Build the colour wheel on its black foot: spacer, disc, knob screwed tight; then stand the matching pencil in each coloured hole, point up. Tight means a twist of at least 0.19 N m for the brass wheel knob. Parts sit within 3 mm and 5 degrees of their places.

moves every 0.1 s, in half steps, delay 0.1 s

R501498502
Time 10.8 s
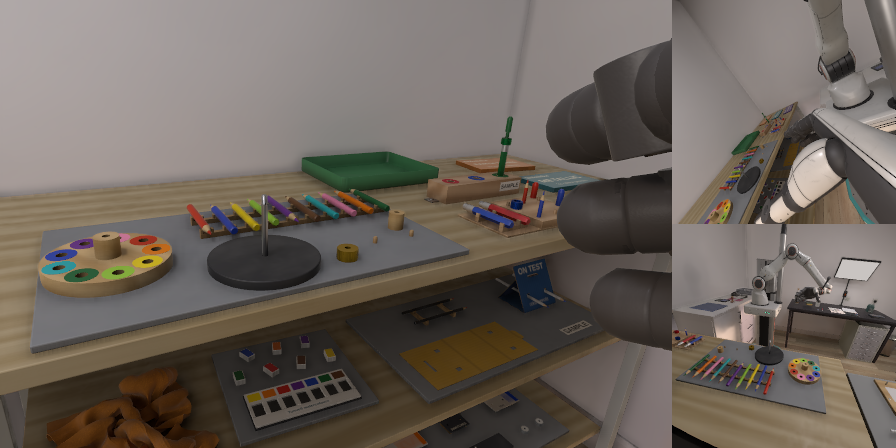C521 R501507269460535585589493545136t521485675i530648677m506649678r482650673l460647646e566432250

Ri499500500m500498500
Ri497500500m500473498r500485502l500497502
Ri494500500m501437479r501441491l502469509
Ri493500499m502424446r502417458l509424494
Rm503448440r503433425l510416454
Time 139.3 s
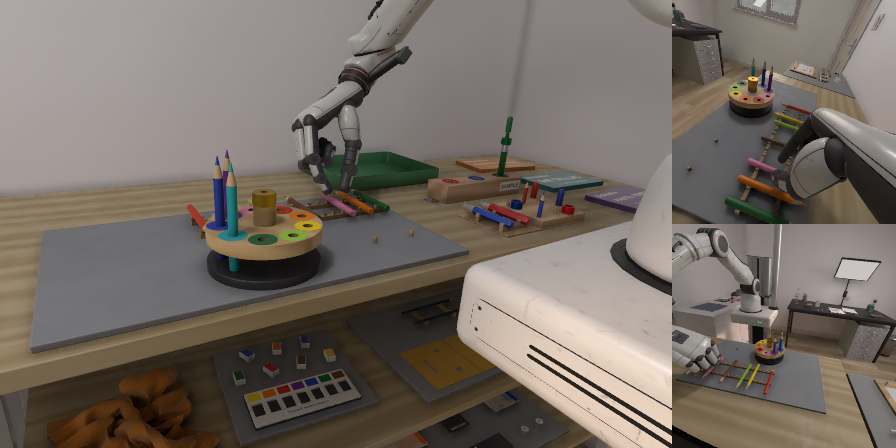C521 R501555449517593469412500452004t522548676i523585678m509562605r486557594l470555584e554449405

R501518502
R500520500
R502518499
R502514499
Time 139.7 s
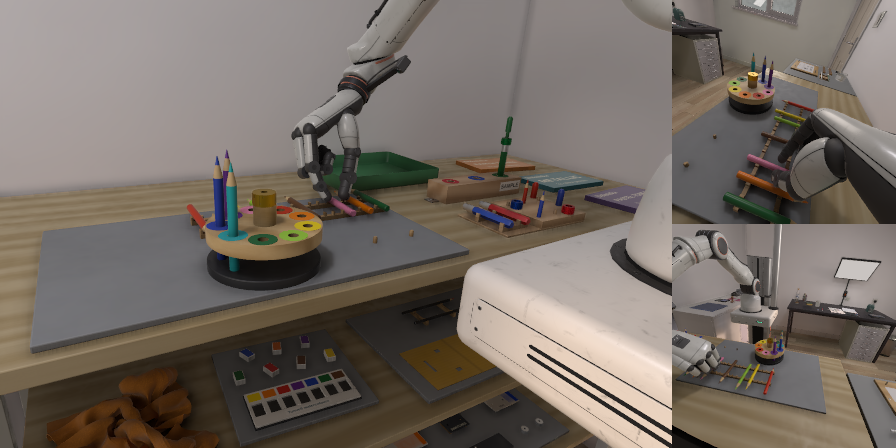C521 R501559449517593469412500452004t522548676i523585678m509562605r486557594l470555584e553451406

R502508499
hold
Rt499499501
hold
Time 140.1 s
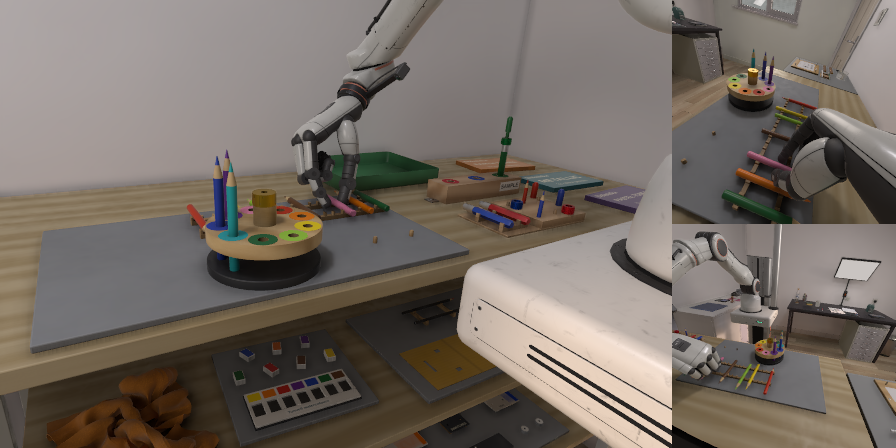C521 R501561449517593469413500452003t522549676i523585678m509562605r486557594l470555584e553452407

Rt499498501
hold
Rt500502500i500497500
Rt500505500i500495500
Rt500505500i500495500
Rt500501500i500499500
Rt500505498i501495498m500500499r500500499
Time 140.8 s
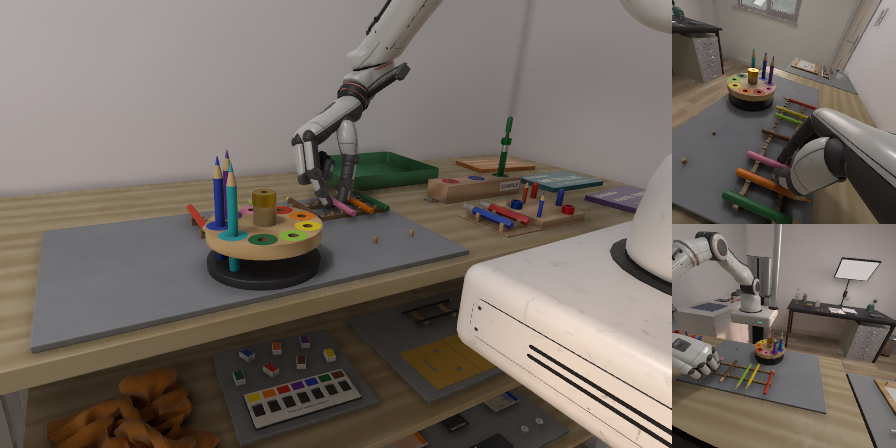C521 R501561449517593469412500452000t522552677i522582679m509562605r486557594l470555584e553452407

Rt501509497i502490497m500500495r500500496l500500497
Rt501513496i502488496l501500496
Rt501512496m500500495r500500496l501501496
Rt501513496i502488496m500500496r500500496l501501496
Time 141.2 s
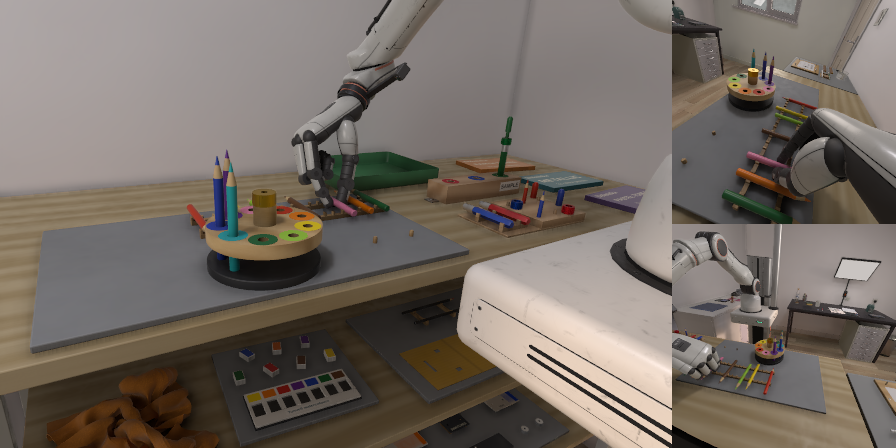C521 R501561449517593469412500452000t522553677i523580678m509562601r486557590l470556581e553452407

Rm500500496r500500496
Rm500500496r500501496l500501497
Rm500500496r500501496l500501497
R501492497m500500496r500501496l500501497
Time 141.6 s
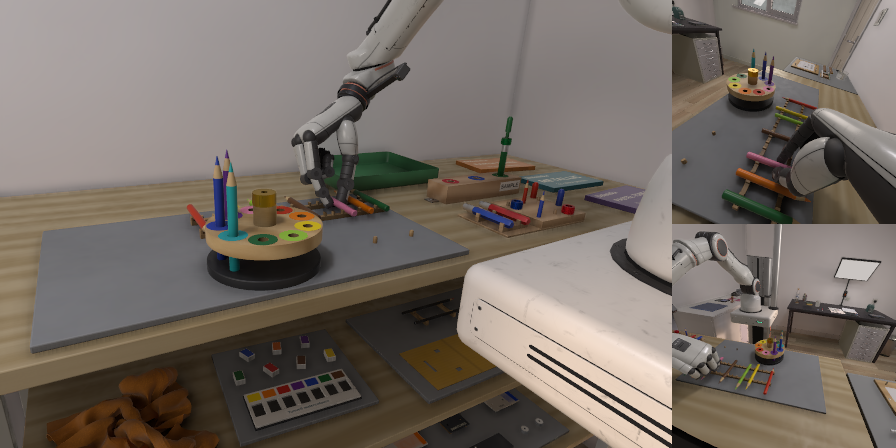C521 R501561449517593469412500452000t522553676i523580678m509562596r486557585l470557577e553452407

R500482496502500504500m500500496r500501496l500501497
R497470488503492512500m500501496
R494460476504484520500m500501497r499502498l500501498
R488456464507476532500
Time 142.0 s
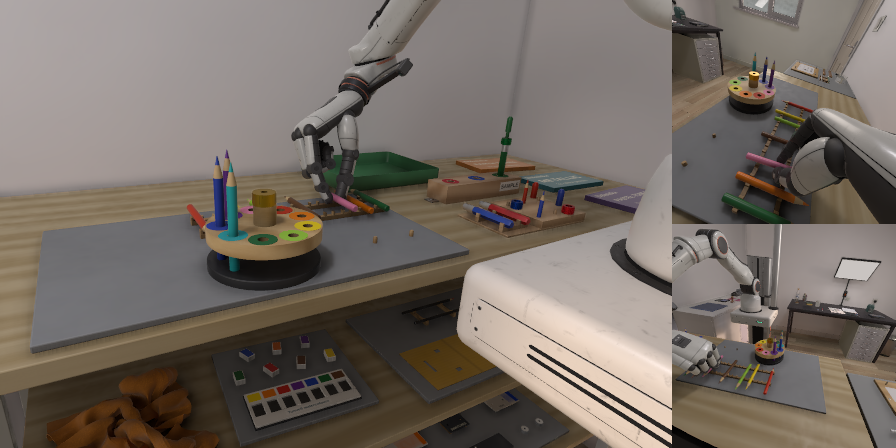C521 R500558448514594470414497450000t521553676i523580678m509563591r486558581l469558573e554449405

R486456454510468542500
R484460448511464545500r500502499
R483464446510462548500
R482468449508462549500
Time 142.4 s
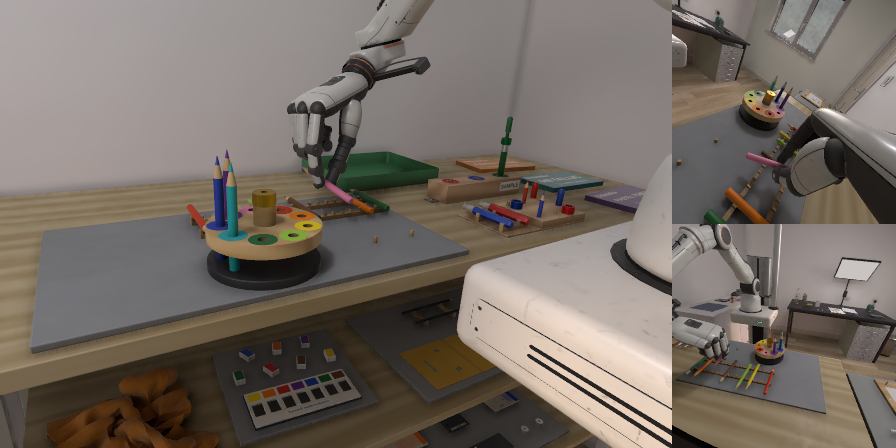C521 R496549439492598479431480431000t521553676i523580678m509564590r486560580l469559572e556439399

R483470451508462549500
R482472449508462549500
R482472449510462548500
R480474450510460548500
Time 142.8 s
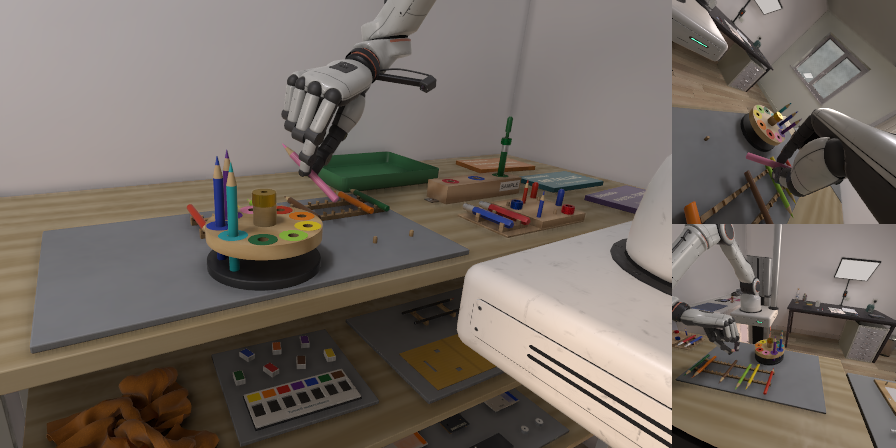C521 R490542429463591481464467413000t521553676i523580678m509564590r486561579l469559572e557435394

R479474452508460549500
R480478454508462549500
R479478452509462551500
R479478452510462548500
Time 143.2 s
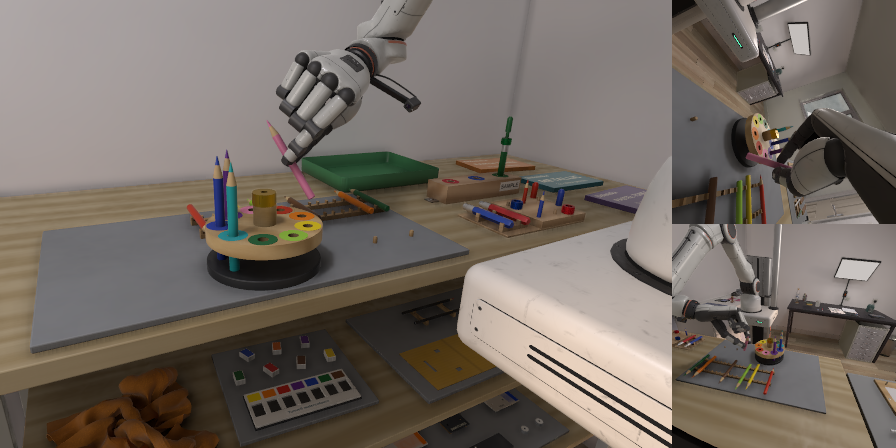C521 R484535418438574474503469405000t521553676i523580678m509564590r486561579l469559572e556433392

R477480453510460548500
R476484456510462548500
R477488458509464546500t502512496
R482494464508470538500
